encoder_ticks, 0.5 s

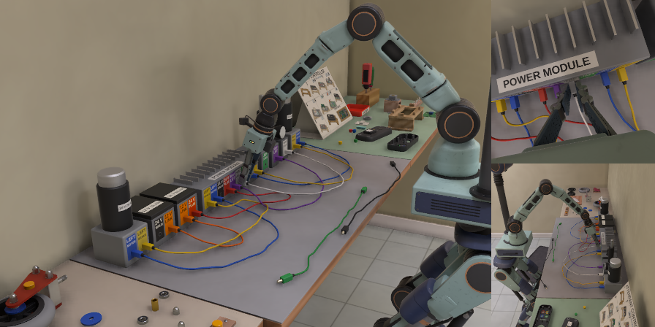R joints -14 39 -4 98 -5 22 15, 643 103 53, 38 1 -93, 1 -100 0, 15. Torso joints 308. Base. Camera -190 1489 661, 48 -81 -33, -86 -50 -3
1887,2487,2005,3163,1996,2294,2219,15,308,0,0,2048

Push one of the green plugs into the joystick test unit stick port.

1859,2353,1990,3279,1987,2313,2236,25,308,0,0,2048
